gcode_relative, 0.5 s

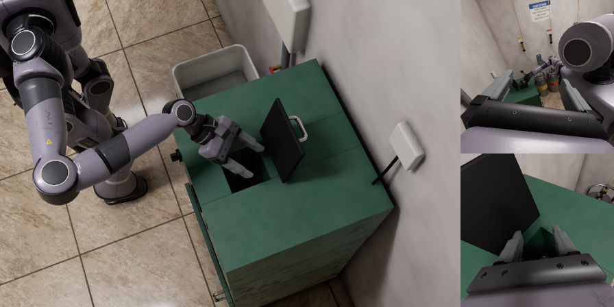R 417 -589 55, 60 -56 -57, -69 -73 0, 60. L 307 83 453, -25 -97 -7, -89 25 -39, 94. Camera 250 -1017 1203, 10 37 -92, 93 -36 -4

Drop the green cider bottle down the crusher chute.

T1 G91 G1 X-5.3 Y4.9 Z46.7 A0.0 B0.0 C0.0 S94.0
